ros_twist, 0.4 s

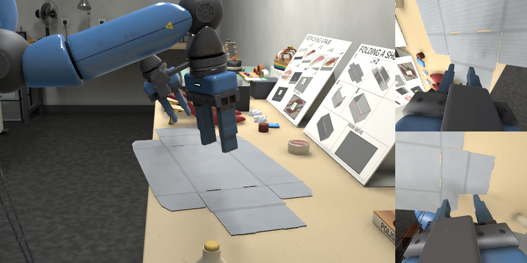R 588 -147 930, 17 2 -99, 47 -88 6, 54. L 537 301 873, 50 13 -86, -87 11 -48, 31. Camera 493 -896 1158, 7 96 -27, 100 -7 2

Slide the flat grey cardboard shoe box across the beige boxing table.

right_twist: {linear: {x: 0.043, y: 0.034, z: -0.088}, angular: {x: -0.25, y: -0.49, z: 1.27}}
right_gripper: {position: 0.014}
left_twist: {linear: {x: 0.031, y: -0.048, z: -0.078}, angular: {x: -0.32, y: -0.23, z: 0.47}}
left_gripper: {position: 0.000}
